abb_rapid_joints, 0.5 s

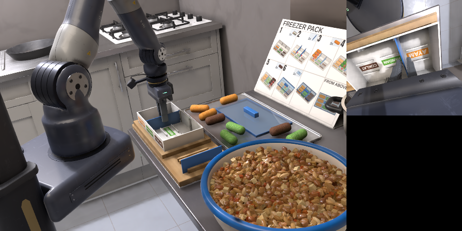R joints 3 44 111 0 26 31, 407 -16 827, -1 0 -100, 55 83 0, 16. Torso joints 526. Base. Camera -454 -709 1347, 72 55 -43, 54 -83 -14
MoveAbsJ [2.7,43.5,110.8,-0.1,26.0,30.7], vmax, fine, tool0;
g_MoveTo 15.9;
Set_torso [526.4];
Set_base [0.0,0.0,0.0];

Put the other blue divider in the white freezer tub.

MoveAbsJ [15.4,34.1,117.0,-0.1,29.1,18.1], vmax, fine, tool0;
g_MoveTo 23.9;
Set_base [0.2,0.1,0.0];
